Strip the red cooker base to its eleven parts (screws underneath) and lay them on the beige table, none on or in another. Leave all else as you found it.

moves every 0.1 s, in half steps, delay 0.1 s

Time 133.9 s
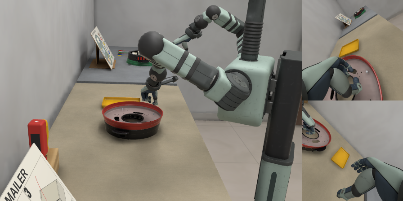C519 R535584659500600500401500515070t512498604i517581606m503581605r489581602e619550673 L506627596517598511557499418010t514476590i515445591m505464562r491466556e503545508

L515552517503508501500
L506540504
L502524499
L501508497
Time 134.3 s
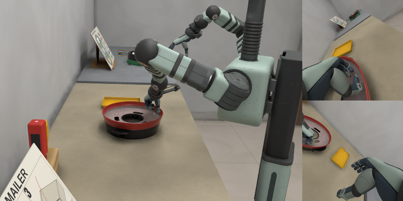C519 R535584659500600500401500515070t512498604i517581606m503581605r489581602e619550673 L508637600517598511552500415010t514476590i514445591m505464562r491466556e500553516

L501500497
hold
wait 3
L500498496
hold
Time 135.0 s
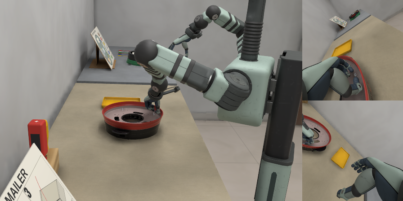C519 R535584659500600500401500515070t512498604i517581606m503581605r489581602e619550673 L508637600517598511552500415010t514476590i515445591m505464562r491466556e499553516

hold
L499500498
L495504503
L492508506e494518507
L492508506
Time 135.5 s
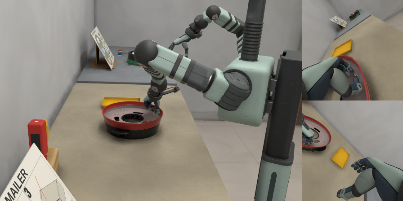C519 R536584659500600500401500515070t512498604i517581606m503581605r489581602e619550673 L507638601517598511552500415010t514476590i515445591m505464562r491466556e499554516

L494506505
L498510501
L502514499
L502512499
